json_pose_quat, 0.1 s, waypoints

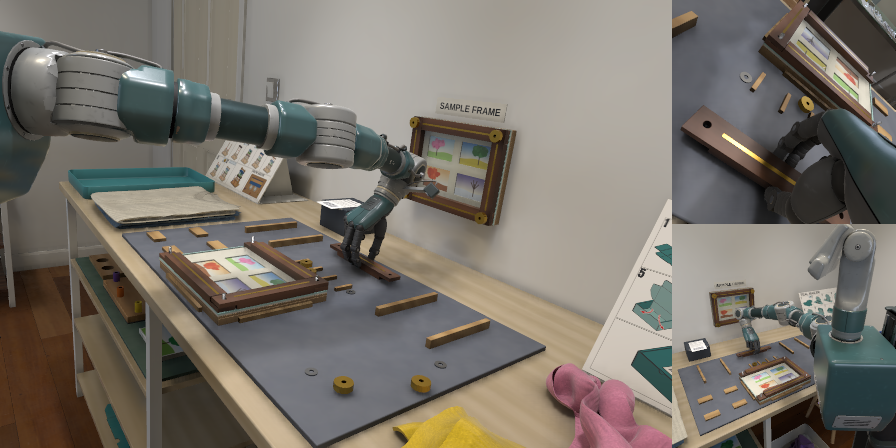R 378 -589 831, 1 1 -100, -57 82 0, 25, tips 15 28 124, 24 68 125, 6 67 125, -9 40 59, -21 40 53. Base. Camera -624 -460 1188, 96 -6 -27, -3 -99 10
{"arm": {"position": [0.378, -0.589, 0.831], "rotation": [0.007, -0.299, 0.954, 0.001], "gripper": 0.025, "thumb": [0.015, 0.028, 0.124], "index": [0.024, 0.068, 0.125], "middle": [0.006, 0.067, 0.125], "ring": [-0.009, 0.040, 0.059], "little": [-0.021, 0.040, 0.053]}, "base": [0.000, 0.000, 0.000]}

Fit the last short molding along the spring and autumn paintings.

{"arm": {"position": [0.379, -0.579, 0.876], "rotation": [0.005, -0.299, 0.954, -0.002], "gripper": 0.010, "thumb": [0.017, 0.046, 0.118], "index": [0.023, 0.058, 0.122], "middle": [0.006, 0.057, 0.121], "ring": [-0.009, 0.041, 0.056], "little": [-0.021, 0.041, 0.052]}, "base": [-0.001, 0.000, -0.001]}
